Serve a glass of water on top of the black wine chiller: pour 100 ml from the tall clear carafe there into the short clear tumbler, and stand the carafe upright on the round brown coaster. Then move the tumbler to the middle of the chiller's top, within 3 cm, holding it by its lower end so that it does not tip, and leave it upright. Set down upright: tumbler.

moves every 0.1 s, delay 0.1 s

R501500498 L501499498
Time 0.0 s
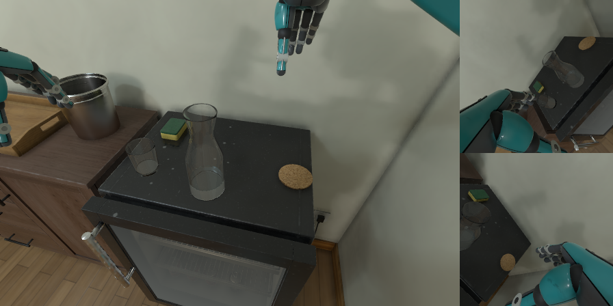C541 R517525325500600500524500597063t510492581i514569582m503570583r492570580l481569568e546513271 L448535306500600500476500403063t510508581i514431582m503430583r492430580l481431568e413532259

Lt500501500i500498500
Lt500505498i500493497m500496498r500498499
Lt500511494i500488493m500490494r500493496l500496498
Lt499514491i500483488m500488492r500487492l499492494
Lt500512491i500489492m500489493r500487491l498488490
Li500492493m500491494r500492494l498489489
Li500495495m500494496r500494495
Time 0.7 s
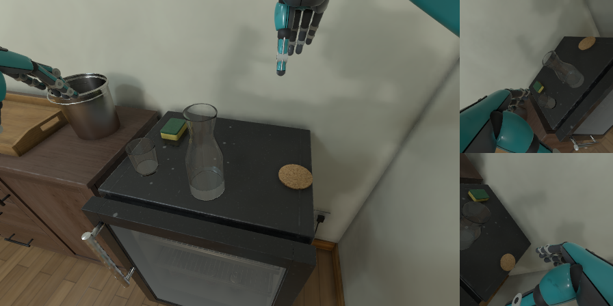C541 R517525325500600500524500597063t510492581i514569582m503570583r492570580l481569568e546513271 L448535306500600500476500403063t509520574i514417575m503420576r492420575l481426564e413532259

Li500496495l500496495
Lt500500499l500498497
Lt499500499
Lt500500499
hold
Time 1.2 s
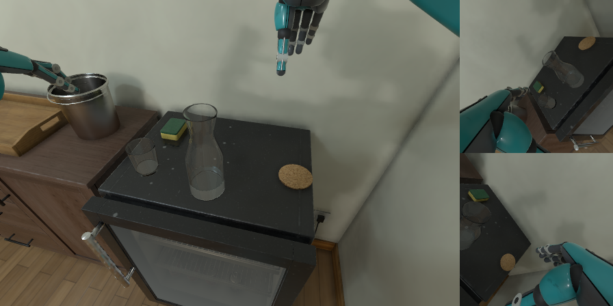C541 R517525325500600500524500597063t510492581i514569582m503570583r492570580l481569568e546513271 L448535306500600500476500403063t510525570i514413572m503412571r492412568l480417554e413532259

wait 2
Rt500498499i500503498m500501499
Rt500492496i500509495m500506497r500504498l500501499
Rt500487492i500515491m500513493r500509495l499505496 Li500499498
Rt500486490i500515490m500514491r500514491l499511491 Li500499498
Rm500512491l498513489 Li500499498
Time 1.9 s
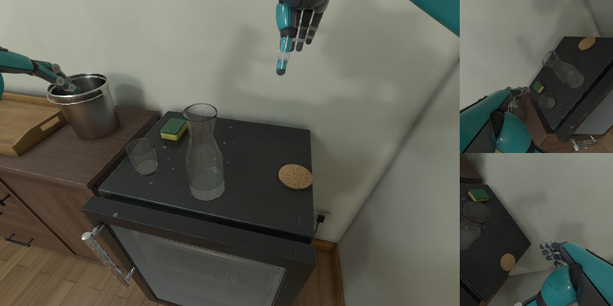C541 R517525325500600500524500597063t510485578i514578577m503576579r492574578l482569567e546513271 L448535306500600500476500403063t510525569i514412571m503412571r492412568l479417554e413532259

Rt500495495r500508494l499509491 Li500498497
Rt500498498r500505496 Li501498497
Rl499503496 Li501498497
Li500498497
Li500498497
Li500498497
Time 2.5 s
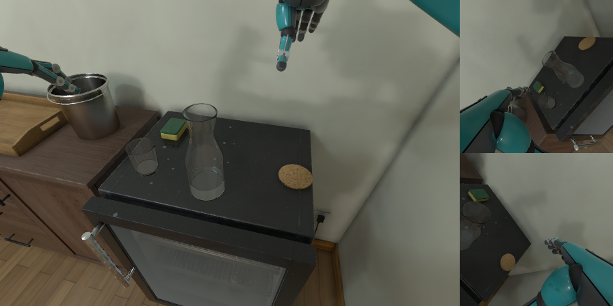C541 R517525325500600500524500597063t510475570i514588570m502588571r492588568l480582555e546513271 L448535306500600500476500403063t510525569i514412571m503412571r492412568l479417554e413532259

Li500499498
Rl500501499 Li500499498
R501501497 L501501498i500498498
R501505497e499504500 L501505498e500505500
R501510498e498509500 L501510498e500510500
R501515498e498515500 L500515498e500515500
R501520498e499519501 L500520499e500520501
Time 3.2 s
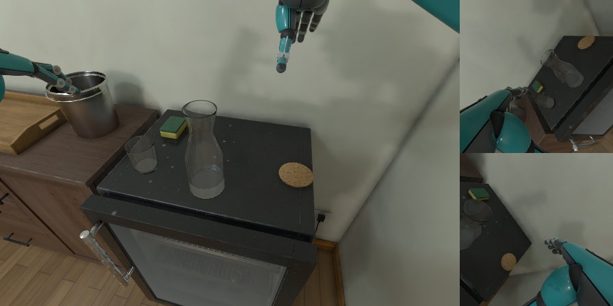C541 R517526324500600500524500597063t510475570i514588570m502588571r492588568l479583554e547513271 L448537306500600500476500403063t510525569i514412571m503412571r492412568l479417554e413532259

R501524498e501522502 L501524499e500525503
R501525498e502522502 L501525498i500499498e500527504
R502524498e501521502 L501523498i500499498e501526503
R502522498e500521501 L501521498e501523502
R501520498e499521502 L501520498e500521502
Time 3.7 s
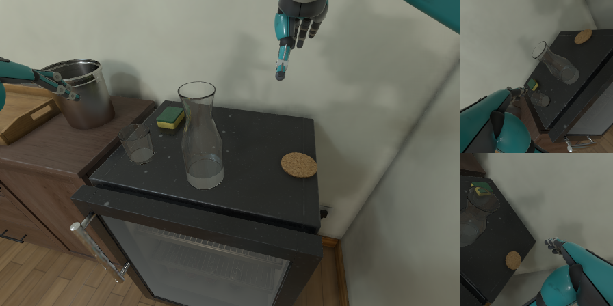C541 R517521320500600500524500597063t510475570i514588570m502588571r492588568l479583554e547505266 L447531301500600500476500403063t510525569i514413572m503412571r492412568l479417554e412527256

R501519498e498520502 L500519498e500520501
R501520498e499520502 L500520498e500521502
R501519498e499520502 L501519498e501520502
R501520498e499520502 L501519498e501521503
R501521498e500521502 L501521498e501523503
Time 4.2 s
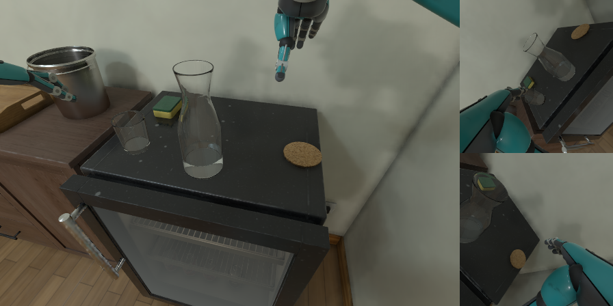C541 R515525320500600500524500597063t510475570i514588570m502588571r492588568l479583554e547509267 L446535301500600500476500403063t510525569i514412571m503412571r492412568l479417554e412533256

R501519498e499520502 L501520498e501521503
R501519498e499520502 L500519498e501521503
R501520497e499521502 L500519498e501521503
R501522498e500522503 L501522498e501524503
R501520498e500521503 L501521498i500499498e501523503
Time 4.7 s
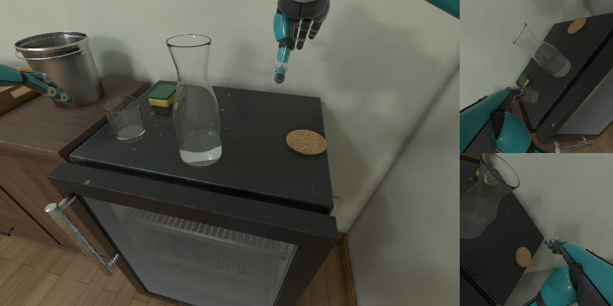C542 R518521317500600500524500597063t510475570i514588570m502588571r492588568l479583554e551504265 L449531298500600500476500403063t510525569i514412571m503412571r492412568l479417554e415530255

R501519498e500519502 L500518498e501521503
R501518498e499519502 L500518498e501520503
R501519498e499520502 L501519498e501521503
R500517497e498520502 L501517498e500518502
R501512497e497516501 L500512498e500512500
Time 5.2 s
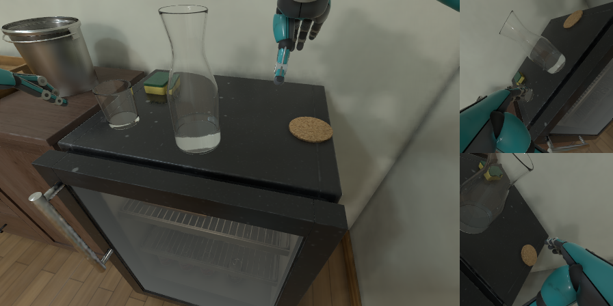C541 R512529321500600500523500597063t510475570i514588570m502588571r492588568l479583554e546512269 L443539301500600500477500403063t510525569i513412571m503412571r492412568l479417554e410540260

R501506498e497509501 L500506497e500507500
hold
hold
R501501498
hold
hold
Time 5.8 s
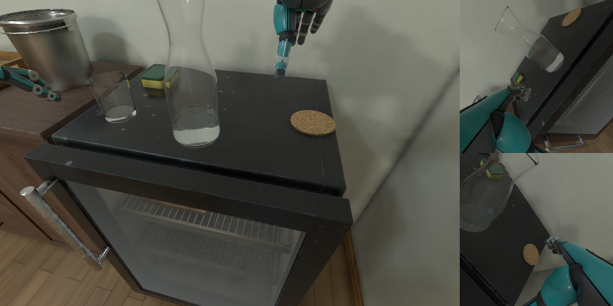C541 R514522316500600500524500597063t510475570i514588570m502588571r492588568l479583554e547507265 L444532297500600500476500403063t510525569i513412571m503412571r492412568l479417554e411534256

hold
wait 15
R503500498501500502500 L501499500501499498500
R506499499502501505500 L502499502501498496500
R509499499503501508500 L505498504502496493500
R513500500505502511500 L506497507503494490500
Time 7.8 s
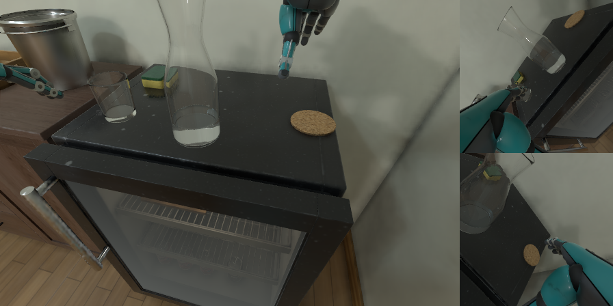C541 R515522316497600501524500597063t510475570i514588570m502588571r492588568l479583554e549507265 L444532298503600501477502403063t510525569i513411570m503412571r492412568l479417554e411535256

R517500500506502515500 L507497509504493487500
R518500501507502517500 L508497511505493485500
R519501501507503518500 L508496512505492484500
R519500501507503518500 L508496511505491484500
R519500501507502518500 L508497511505492484500
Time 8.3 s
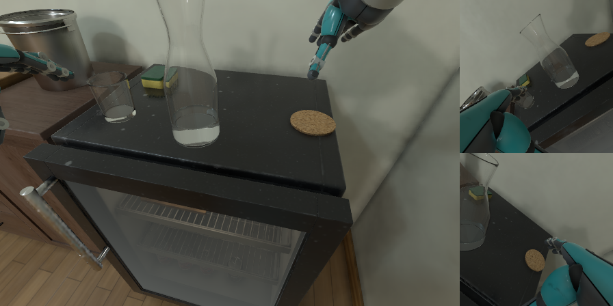C541 R522522318470594513529496596063t510475570i514588570m502588571r492588568l479583554e562513262 L448530304527596510492512401063t510525569i513411570m503412571r492412568l479417554e411538258

R518501501507502517500 L508497511505492484500
R518501501507503517500 L508497511505492484500
R518500501507503518500 L508497511505492485500
R519501501507502518500 L509497511505491485500
R519501501507502517500 L509497511505491484500
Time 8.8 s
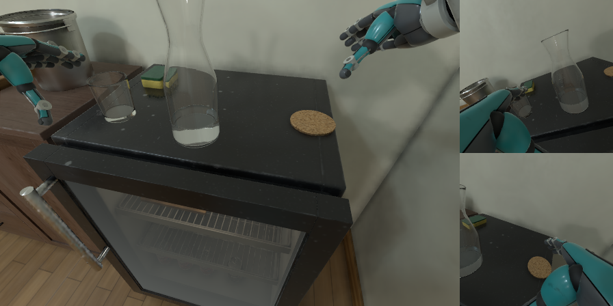C541 R531522320442577526535494593063t510475570i514588570m502588571r492588568l479583554e574522256 L453528311551582524512520403063t510525569i513411570m503412571r492412568l479417554e413544261

R518501501507503517500 L508497511504492484500
R517501501507503518500 L508497511505492484500
R518501501507502518500 L509497511505492484500
R518501501507502518500 L509497511505492484500
R517501501507502518500 L509497511505492484500e506507506
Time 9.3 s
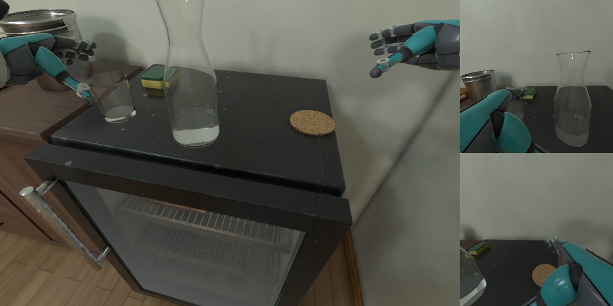C541 R541522321420547539541495591063t510475570i514588570m502588571r492588568l479583554e581531249 L458526320569559541536521409063t510525569i513411570m503412571r492412568l479417554e416550263

R517501502507503517500 L509498512504491484500
R517502502507503517500 L508498512504491484500
R516502502507502517500 L508498511505492485500
R514501501506502516500 L509497511505492485500
R512501500505502514500 L509497511505492484500
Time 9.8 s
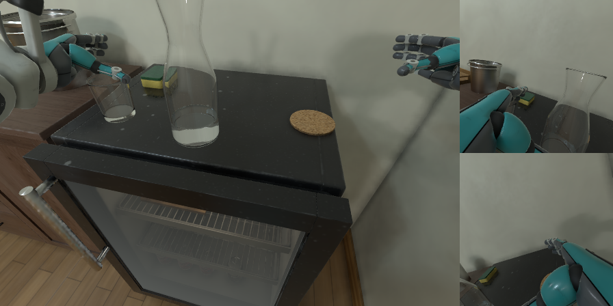C541 R552524323412514546546498589063t510475570i514588570m502588571r492588568l479583554e586541244 L465526327575533557555515418063t510525569i513411570m503412571r492412568l479417554e422557267

R509500500504502510500 L509497512505491484500
R505500500502501506500 L509498511505492484500
R502500499 L508498510504493486500
L507498508503494488500
L505498505503495491500
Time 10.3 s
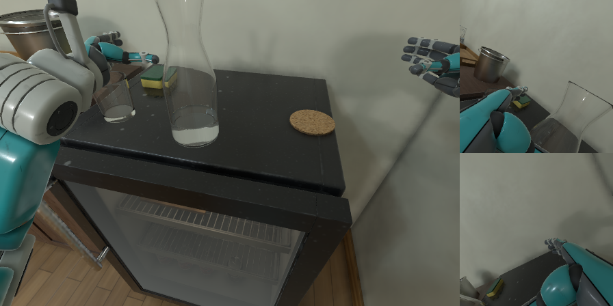C541 R555524324412500548548501588063t510475570i514588570m502588571r492588568l479583554e587544242 L470524334572507569569504428063t510525569i513411570m503412571r492412568l479417554e433564273

R499499498501500500500 L503499503502497495500
L501499501501499498500
hold
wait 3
R498499498
R497499497 L499499498
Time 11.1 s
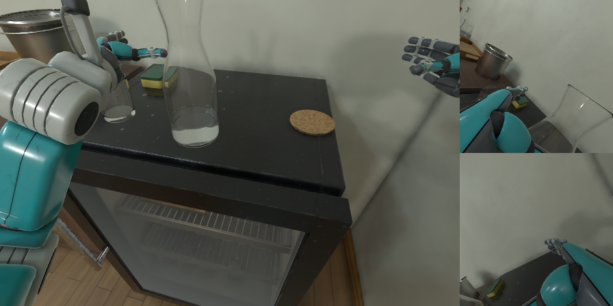C541 R555523324412499548548500588063t510475570i514588570m502588571r492588568l479583554e587544242 L471523335569500572572500431063t510525569i513411570m503412571r492412568l479417554e437566275

hold
hold
L499500498
hold
hold
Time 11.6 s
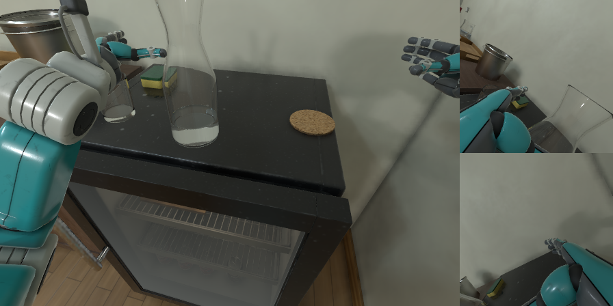C541 R555523323412500548548500588063t510475570i514588570m502588571r492588568l479583554e587544242 L471523335569500572572500431063t510525569i513411570m503412571r492412568l479417554e437566275

hold
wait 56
L503499502t500498503i500504502m500503502r500503503l501502503
L507500507t500497504i500508505m500506504r500505504l501503504
L513501513t500496504i500506503r500505504l501503504
L517501516i501506503m500505504r500505504l501504504
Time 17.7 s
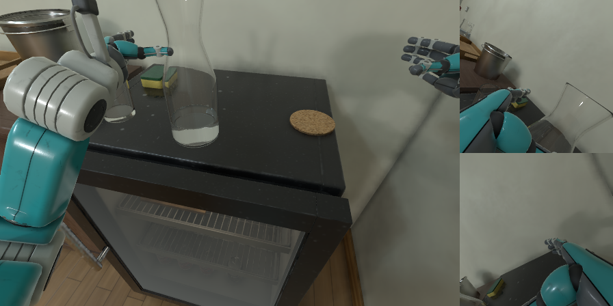C541 R555523323412500548548500588063t510475570i514588570m502588571r492588568l479583554e587544242 L472524337569501572572500431063t510523572i513416575m503415573r492414571l480418556e439566276

L518501517i501503501m500505503r500505504l501504504
L516500516t500496503i500504501m500505503r500505504l501504504
L513499513i500501500m500505503r500505503l500504504
L510499510t500497502i500500499
L507500506t500496502
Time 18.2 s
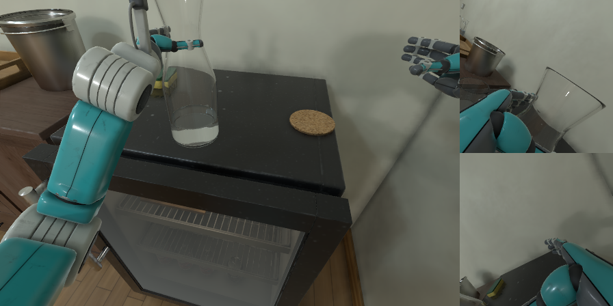C541 R555523323412499548548500588063t510475570i514588570m502588571r492588568l479583554e587544241 L481524346569501572572500431063t510517576i514427581m503424579r492423577l481425563e448565281

L504500503i500499499e504496503
L501499501t502498501i500498498l500499499
Lt500499500i500497498
hold
L500500499t499497502i500507502m500505503r500505503l500505504
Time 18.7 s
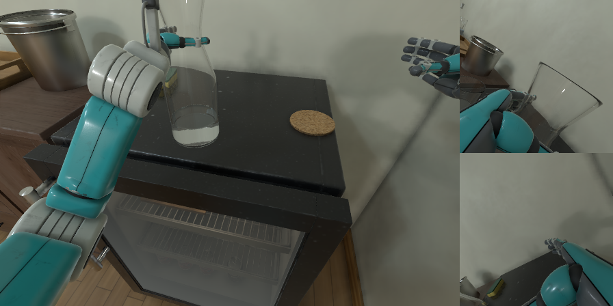C541 R553522323412500548548500588063t510475570i514588570m502588571r492588568l479583554e585542241 L481523349570501572572500430063t511513578i513428581m503425580r492424577l481426563e448562283

Lt499496503
Lm500505502r500506502
Lt500493502i500497499m500505501r500506501
Lt500494502m500505501r500505500
Lm500505500r500505500
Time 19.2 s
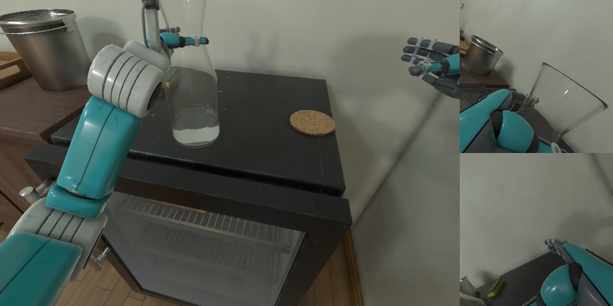C541 R553522323412500548548500588063t510475570i514588570m502588571r492588568l479583554e585542241 L481523349570501572572501430063t510507581i514434583m503432583r492432580l482430566e448562283

Lm500505500r500505500
L500499498500499499500t500503499m500504499r500505500
Lm500505500r500501500
L501499499m500505500
Lm500505501
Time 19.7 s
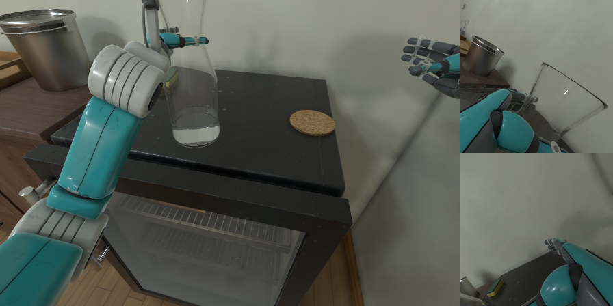C541 R553522323412500548548500588063t510475570i514588570m502588571r492588568l479583554e585542241 L481523349569500572572500431062t510508581i513432583m503439582r492436580l482429566e448562283

Lt500489503i500503501m500502500r500502500
Lt501469501i500513502m500507499r500504501l500502501
Lt503453494i500522502m500512498r500507501l500503502
Lt503453489i500523500m500517496r500510501l500504502
L500496499m500518496
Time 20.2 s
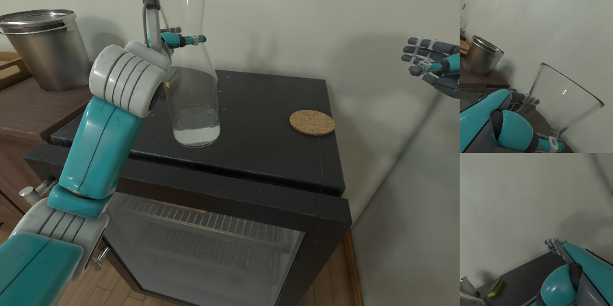C541 R553522323412499548548500588063t510475570i514588570m502588571r492588568l479583554e585542241 L481523349569500572572500431050t510498583i513438584m503440583r492436580l482430566e448562283

L499491499i500520500l500504502
L499484498l500502501
L499478497r501510500
L499479497
L500485498
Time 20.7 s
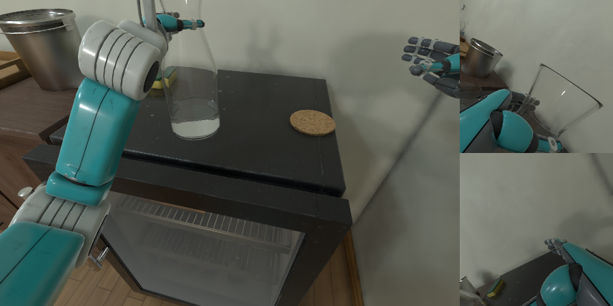C541 R555523323412499548548500588063t510475570i514588570m502588571r492588568l479583554e587544241 L483518348569500573573500431049t508498583i513439584m502440583r491436580l482431567e451561284

L500492498
hold
hold
L498498499499500499500
L497499499497500498500
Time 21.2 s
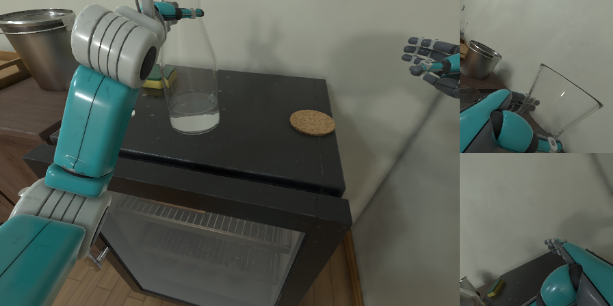C541 R555524323412500548548500588063t510475570i514588570m502588571r492588568l479583554e587544241 L483516348569500573573500431048t508498583i513439584m502440583r491437580l482431567e451558286

L495499500495501495500
L492499501493501493500t505457489m501517497l499501501
L489500501491500490500
L487501501490500487500
L486502502490500485500t506458489l500505503e498497501
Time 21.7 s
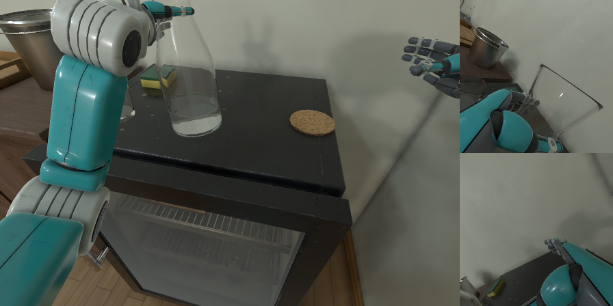C541 R555524323412500548548500588063t510475570i514588570m502588571r492588568l479583554e587544241 L479516349569500572571482432049t508498583i513439584m502440583r491436580l481429566e452557286

L485503503491500484500
L484503503491500484500
L485505503490500484500t507457490i500518500l499506503
L485506503490500483500
L485507503491500483500
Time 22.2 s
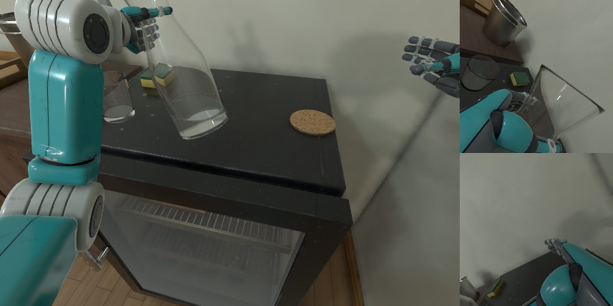C541 R555523323412500548548500588063t510475570i514588570m502588571r492588568l479583554e587544241 L472519351569493572562454437049t507498583i513440584m502440583r492436580l482430567e450557286

L485509503491499483500t510457490l498503502
L485510503490499483500
L485510503490500483500t512457489l497504502
L485510502490500483500t513457489i500517500l497507504
L485510502490500482500
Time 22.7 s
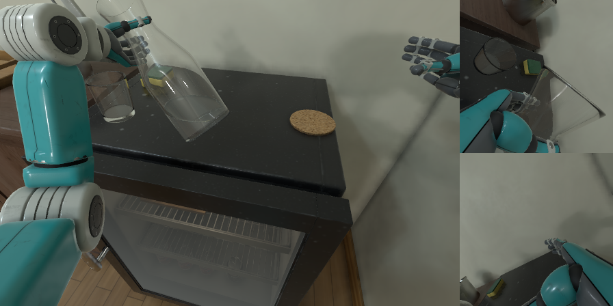C541 R555523323412500548548500588063t510475570i514588570m502588571r492588568l479583554e587544241 L463525354564484575542426448048t505498582i513440584m503440583r492435580l482429566e450558285

L486510503490500482500t514457489l496505503
L487510503490500483500
L487510502491500484500
L488509502491500485500t514457489r499512501l495505503
L489509501492500486500
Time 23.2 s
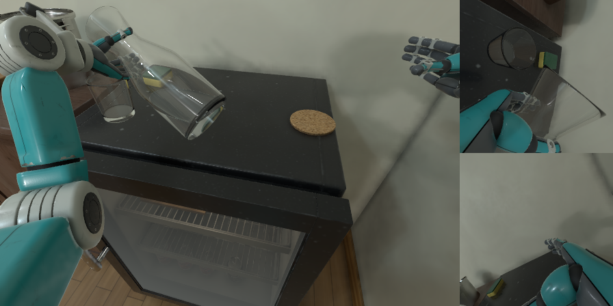C541 R555523323412500548548500588063t510475570i514588570m502588571r492588568l479583554e587544241 L456531356560478577520411459048t506498583i513440584m503440583r492435580l482429566e450559285

L492509501493499488500
L494508500494499491500
L496505499496500493500
L497503499497500495500t514457489r499511501l494505503
hold
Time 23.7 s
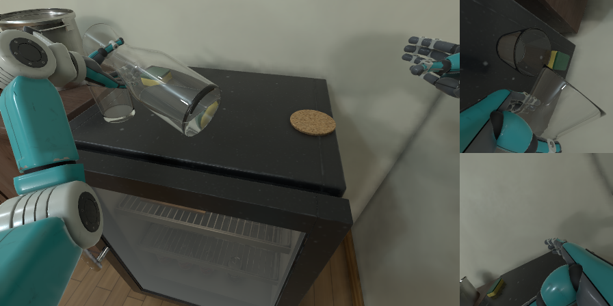C541 R555523323412500548548500588063t510475570i514588570m502588571r492588568l479583554e587544241 L451536357555476580505405468049t506498583i513440584m503440583r492435580l482429566e449559285

hold
hold
L501498498498500497500
L501498498498500496500
L501497498498499495500
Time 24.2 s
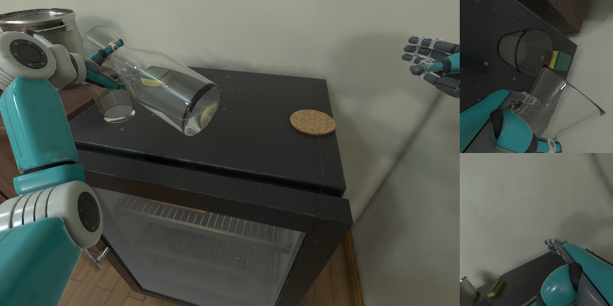C541 R555523323412500548548500588063t510475570i514588570m502588571r492588568l479583554e587544241 L451537358555476580504405469049t507498583i513440584m503440583r491435580l481429566e449559285

L501496498497498494500
L500496498496499492500
L500497498495500492500t514457488m499517497r500510501l494506503
L500498498495500491500
L499499499495500491500
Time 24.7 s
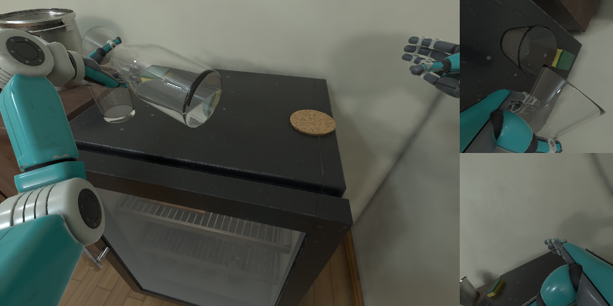C541 R555523323412500548548500588063t510475570i514588570m502588571r492588568l479583554e587544241 L450536358552475582496404473049t508498583i513439584m502440583r491435580l481430566e449558285

L499500499494500491500
L499499499494500491500
L500498499496499492500
L500498498497499494500
L500498498497500495500
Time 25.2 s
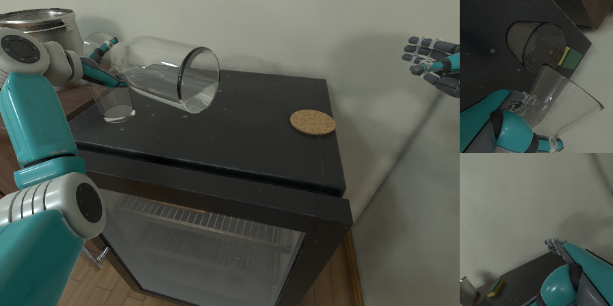C541 R555523323412500548548500588063t510475570i514588570m502588571r492588568l479583554e587544241 L450536358548474584484403479048t510497583i513439584m502439583r491435581l481430566e450557286

L499497499497500496500
L500497499498500496500
L500497498498500497500
hold
L501498498t510458489m501518497l496505503
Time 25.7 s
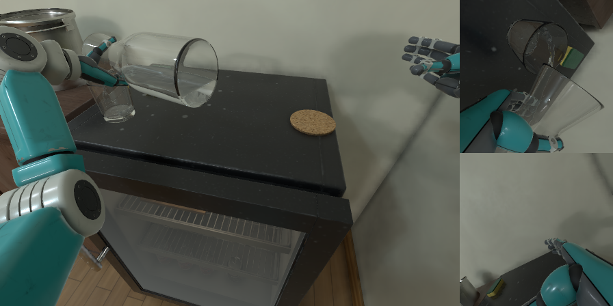C541 R555523323412500548548500588063t510475570i514588570m502588571r492588568l479583554e587544241 L449536358547474584481404481048t510497583i513439584m502439583r491435581l480430567e450556286

hold
hold
hold
Lt509458489l497506503
hold
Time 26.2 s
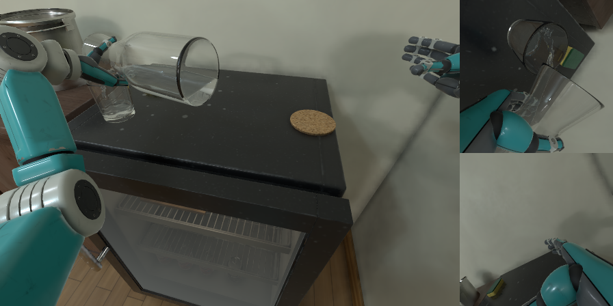C541 R555523323412500548548500588063t510475570i514588570m503588571r492588568l479583554e587544241 L449536358547475584481404481049t510497583i513439584m503439583r492435581l480430567e450556286

hold
hold
hold
hold
Lt508458489l497506503
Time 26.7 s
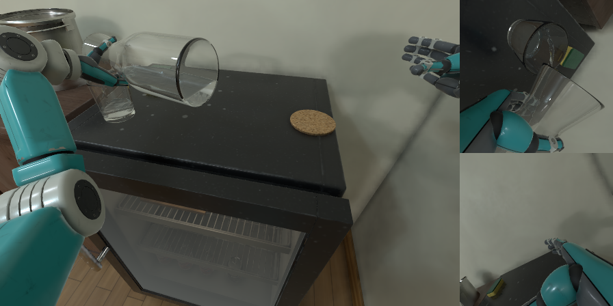C541 R555523323412500548548500588063t510475570i514588570m502588571r492588568l479583554e587544241 L449536358547475584481404481049t510497583i513439584m503439583r492435581l481430567e450556286

hold
L501498497
L502498497
hold
L501498498
